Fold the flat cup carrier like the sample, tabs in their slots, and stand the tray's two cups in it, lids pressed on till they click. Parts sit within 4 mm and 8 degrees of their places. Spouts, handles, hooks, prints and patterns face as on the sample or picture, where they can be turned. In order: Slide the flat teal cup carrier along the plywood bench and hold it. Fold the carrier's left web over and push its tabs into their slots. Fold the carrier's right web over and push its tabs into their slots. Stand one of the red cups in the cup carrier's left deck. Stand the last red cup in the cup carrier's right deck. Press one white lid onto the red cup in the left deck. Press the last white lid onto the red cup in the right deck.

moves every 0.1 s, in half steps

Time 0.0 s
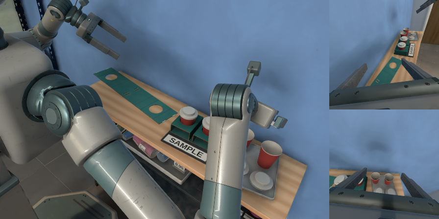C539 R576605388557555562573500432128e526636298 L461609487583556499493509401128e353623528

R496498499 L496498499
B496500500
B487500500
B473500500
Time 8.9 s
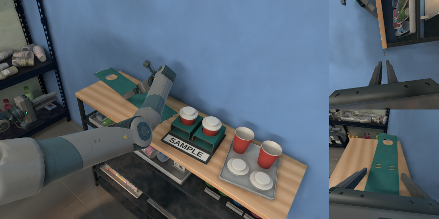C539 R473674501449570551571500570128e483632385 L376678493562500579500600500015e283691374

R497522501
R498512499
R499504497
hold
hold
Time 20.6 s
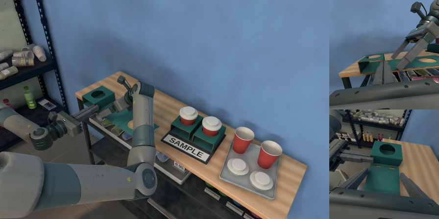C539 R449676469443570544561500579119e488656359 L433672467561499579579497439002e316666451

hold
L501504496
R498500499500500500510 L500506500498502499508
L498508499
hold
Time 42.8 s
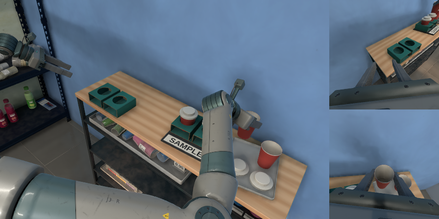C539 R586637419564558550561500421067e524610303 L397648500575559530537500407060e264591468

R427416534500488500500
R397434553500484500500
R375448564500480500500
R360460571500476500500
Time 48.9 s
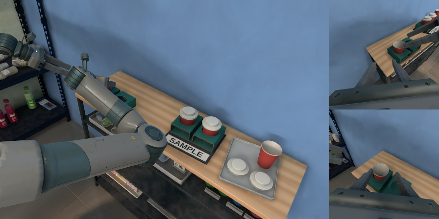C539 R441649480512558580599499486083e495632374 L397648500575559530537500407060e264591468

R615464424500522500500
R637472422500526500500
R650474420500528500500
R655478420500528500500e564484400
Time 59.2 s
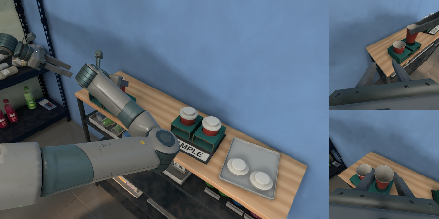C539 R457644476520557580597500476066e503627366 L397648500575559530537500407060e264591468

hold
hold
hold
hold
R499512497
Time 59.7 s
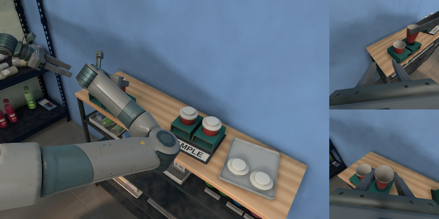C539 R458644476520557580597500476066e503627365 L397648500575559530537500407060e264591468

R501530498
R501554498
R503568497
R503570497e489548479
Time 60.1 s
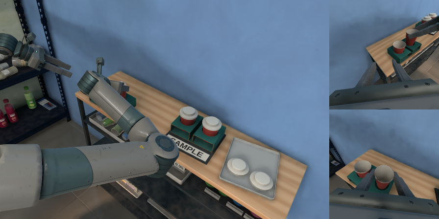C539 R458652476520558579597500476066e503630364 L397648500575559530537500407060e264591468

R501562496
R499544497
R499528497502500501517
hold
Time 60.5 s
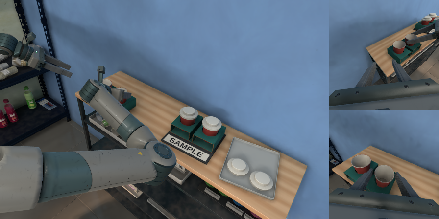C539 R458659476520557580597500476083e501636361 L397648500575559530537500407060e264591468

hold
R501500498500500500500
hold
R501498498
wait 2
R499492491
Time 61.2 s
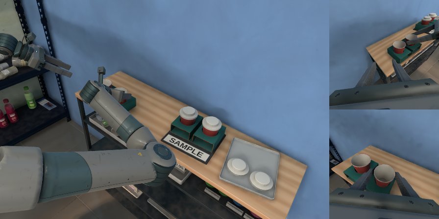C539 R458660476519557580597500476083e501637361 L397648500575559530537500407060e264591468

R498484484
R494470470
R492458459
R500448444500502500500
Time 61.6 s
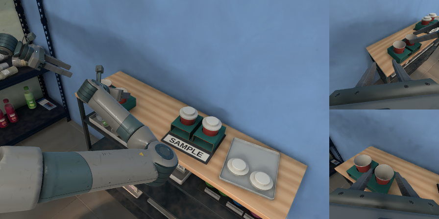C539 R457656472519557580597500476083e502635360 L397648500575559530537500407060e264591468

R515442433500506500500
R544446425500512500500
R574452419500518500500
R605464416499524502500
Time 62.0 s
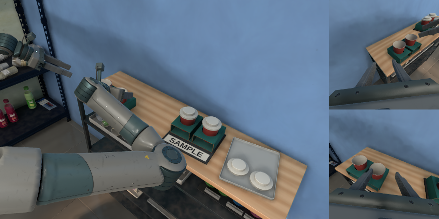C539 R464648461524557578595500470083e507631354 L397648500575559530537500407060e264591468

R628470412497528501495
R640476412499530502500
R646480410498532499492
R647482411500532500500
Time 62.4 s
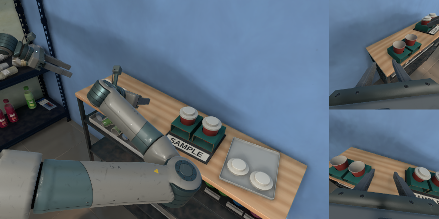C539 R485644448536558573590501456071e515626340 L397648500575559530537500407060e264591468

R646484408498532499494e532476394
R646486408500532500500e526478392
R646490408497534501500e525472396
R648494409500534500500e520468396
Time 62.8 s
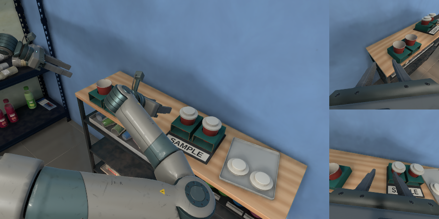C539 R508643434548559566581501441065e520622322 L397648500575559530537500407060e264591468

R648496409500534500500e514468401
R647498406500534500500
R648500404497534501500
R645504405497532501500
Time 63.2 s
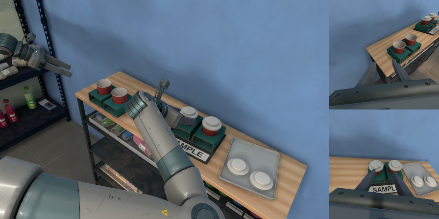C539 R531643420558559556569501427065e523617306 L397648500575559530537500407060e264591468

R645506405498532499500
R644510407500532500500
R642514408500532500500
R632524413500530500500
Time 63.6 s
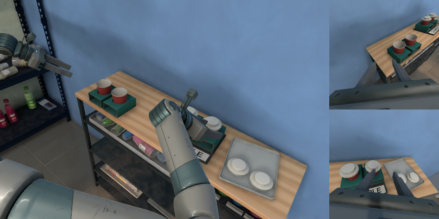C539 R554645407566560545556501417065e523612294 L397648500575559530537500407060e264591468

R620536421500526500500
R600556433498518499500
R581572445498512499500
R563584458
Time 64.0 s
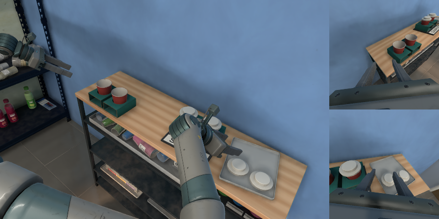C539 R570654397570560538547500412065e521611287 L397648500575559530537500407060e264591468

R549584467
R537574476
R526558482
R516536487
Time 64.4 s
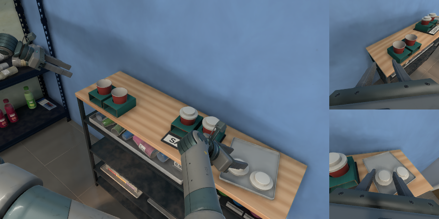C539 R576665393571560537546500411065e520614284 L397648500575559530537500407060e264591468

R507522492
hold
hold
hold
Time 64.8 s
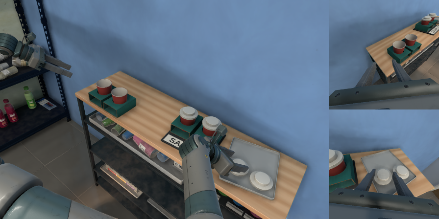C539 R577667392571560537546500411065e520614283 L397648500575559530537500407060e264591468

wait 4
R496496500
hold
hold
hold
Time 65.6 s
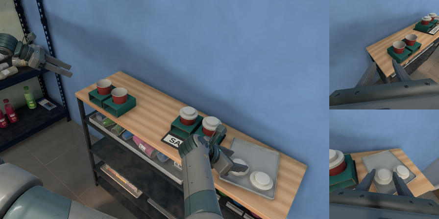C539 R576667393571560537546500411065e520614284 L397648500575559530537500407060e264591468

hold
R502506501
R506514502
R512524507
R516526508
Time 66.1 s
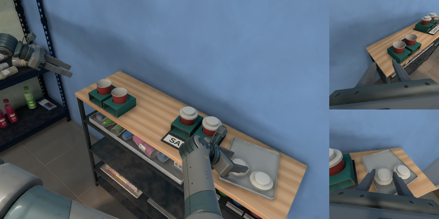C539 R578669393571560537546500411065e520615284 L397648500575559530537500407060e264591468

R516524508
R512516507
R507508505
hold
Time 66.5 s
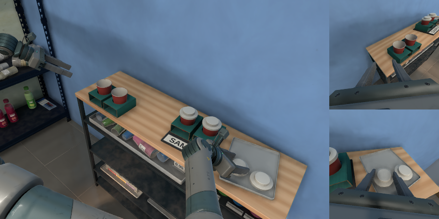C539 R580672395571560537546500411065e520617286 L397648500575559530537500407060e264591468

hold
R501498498500500500483
hold
hold
